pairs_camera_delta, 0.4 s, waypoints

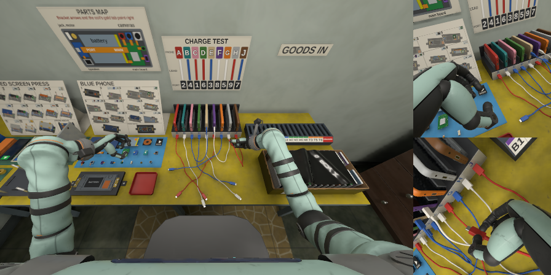R 110 28 662, -95 -1 32, 30 35 89, 3, tips 16 28 90, 15 48 92, 6 37 53. L -286 46 510, 57 48 66, 5 79 -61, 14, tips 14 -21 91, 14 -58 91, 6 -37 62. Base. Head 0 49. Camera 1442, 0 -62 -79

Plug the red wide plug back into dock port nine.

R: position x=+6 y=-28 z=+31 rotation rx=-2.2 ry=+2.8 rz=+21.7 grip=-3 thumb thumb_x=+2 thumb_y=+17 thumb_z=-10 index index_x=+4 index_y=-16 index_z=-11 middle middle_x=+0 middle_y=+0 middle_z=+0 | L: position x=+0 y=+0 z=+0 rotation rx=+0.0 ry=+0.0 rz=+0.0 grip=+1 thumb thumb_x=+0 thumb_y=+0 thumb_z=+0 index index_x=+0 index_y=+0 index_z=+0 middle middle_x=+0 middle_y=+0 middle_z=+0 | base forward=+0 left=+0 turn_left=+0.0
